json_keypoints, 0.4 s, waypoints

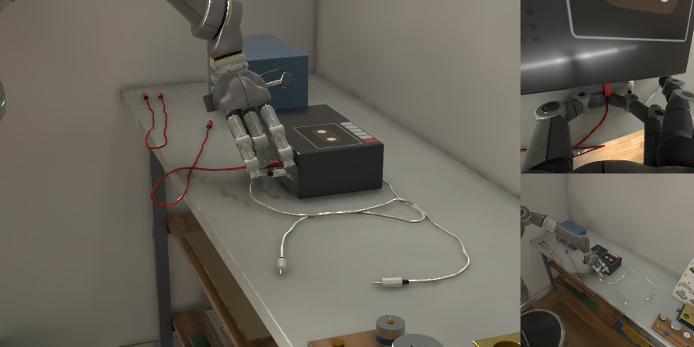R 648 -143 34, 25 -28 -93, 8 -95 31, 2, tips 0 -15 158, 30 96 176, 0 11 160, -30 95 176. Base. Camera 477 -1600 571, 11 93 -35, 99 -12 -1
{"arm": {"points": [618.5, -109.1, 145.5, 647.4, -132.8, 31.0, 649.2, -153.5, 37.8], "thumb": [0.0, -14.5, 157.8], "index": [30.3, 95.5, 175.8], "middle": [0.0, 10.7, 160.1], "ring": [-30.3, 95.5, 176.1]}, "base": [0.0, 0.0, 0.000]}

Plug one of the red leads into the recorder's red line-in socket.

{"arm": {"points": [626.7, -119.7, 150.4, 654.2, -131.9, 33.8, 656.0, -151.4, 38.0], "thumb": [0.0, -6.1, 153.0], "middle": [0.0, -2.8, 151.9], "ring": [-30.3, 95.0, 176.1]}, "base": [0.1, 0.0, 0.000]}
